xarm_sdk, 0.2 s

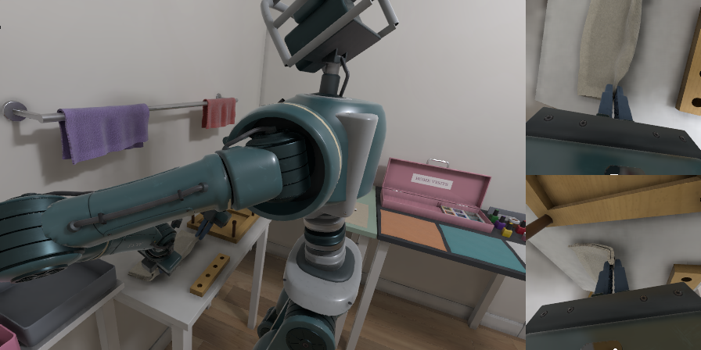R 389 -72 41, 34 35 -87, -93 0 -36, 5. L 393 119 43, 35 -36 -87, -93 -1 -37, 5. Base. Camera -58 582 586, 32 -88 -36, -92 -38 10
right.set_servo_cartesian([389.4, -72.0, 41.1, -157.5, 19.0, -82.3])
right.set_gripper_position(42)
left.set_servo_cartesian([392.5, 119.2, 43.1, -157.1, -19.5, -97.5])
left.set_gripper_position(42)
base.move(0.0, 0.0, 0.0)

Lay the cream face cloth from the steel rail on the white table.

right.set_servo_cartesian([378.0, -72.0, 31.4, -157.1, 18.9, -82.2])
right.set_gripper_position(39)
left.set_servo_cartesian([380.5, 120.0, 34.2, -156.5, -19.1, -97.2])
left.set_gripper_position(39)
base.move(-0.2, 0.0, 0.0)
